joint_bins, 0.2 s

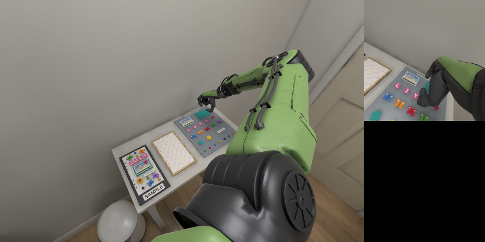R joints -52 95 65 28 114, 387 -614 139, 3 24 -97, 98 -21 -2, 18, tips 17 24 107, 17 70 108, 6 43 74, -10 40 66. Torso joints 781. Base. Head -51 48. Camera 99 -62 726, 42 -52 -75, -78 -63 0

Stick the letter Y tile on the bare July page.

128 128 128 128 128 46 128 128 128 128 128 128 128 128 128 128 128 128 112 128 128 128 128 128
